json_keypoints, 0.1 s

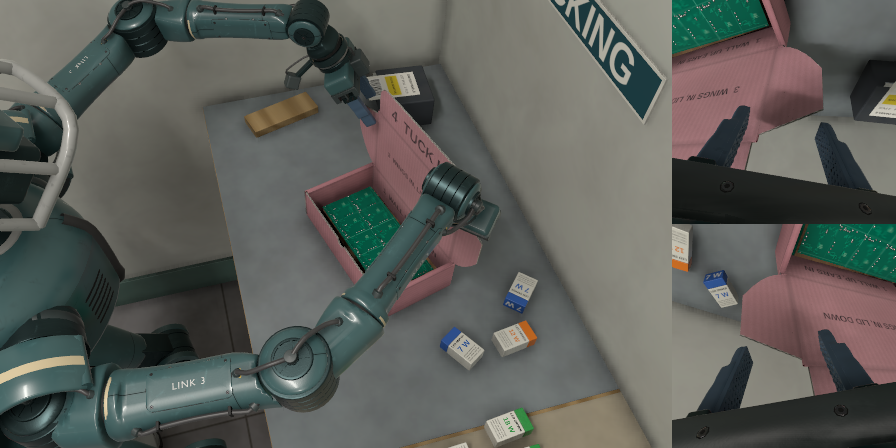R 690 -129 969, 40 29 -87, -60 80 -1, 65. L 663 182 965, 46 -20 -87, 41 91 0, 65. Base. Camera 257 -652 1821, 23 56 -80, 92 -39 -1
{"right": {"points": [642.3, -163.6, 1073.8, 715.4, -163.2, 969.6, 664.8, -94.9, 968.9]}, "left": {"points": [608.2, 206.5, 1069.3, 680.3, 220.5, 965.5, 645.7, 143.4, 965.5]}, "base": [0.0, 0.0, 0.000]}

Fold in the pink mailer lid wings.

{"right": {"points": [652.9, -157.8, 1054.4, 726.1, -157.4, 950.3, 675.8, -88.9, 949.9]}, "left": {"points": [616.9, 199.3, 1049.5, 688.5, 214.1, 945.3, 654.6, 136.7, 945.3]}, "base": [0.1, 0.0, 0.000]}
